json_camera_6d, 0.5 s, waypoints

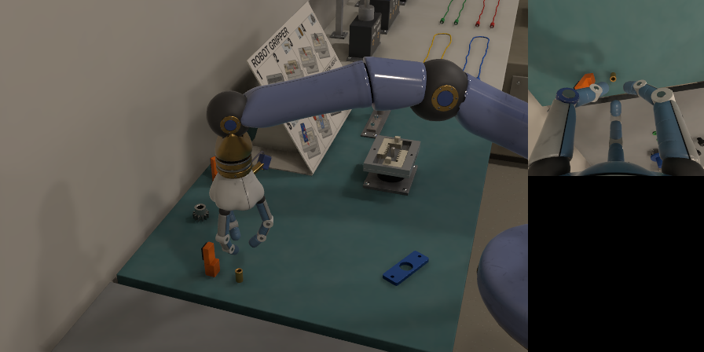R -41 114 1174, 5 84 55, 47 46 -75, 26, tips 0 -21 146, 19 10 147, -19 10 146. Camera 817, -4 -84 -54
{"arm": {"position": [-0.041, 0.114, 1.174], "rotation": [0.880, -0.295, 0.372, 0.472, 0.462, -0.750], "gripper": 0.026, "thumb": [0.000, -0.021, 0.146], "index": [0.019, 0.010, 0.147], "middle": [-0.019, 0.010, 0.146]}}

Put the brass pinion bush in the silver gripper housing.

{"arm": {"position": [-0.047, 0.171, 1.208], "rotation": [0.919, -0.238, 0.313, 0.392, 0.485, -0.782], "gripper": 0.027, "thumb": [0.000, -0.021, 0.146], "index": [0.019, 0.011, 0.146], "middle": [-0.019, 0.010, 0.147]}}
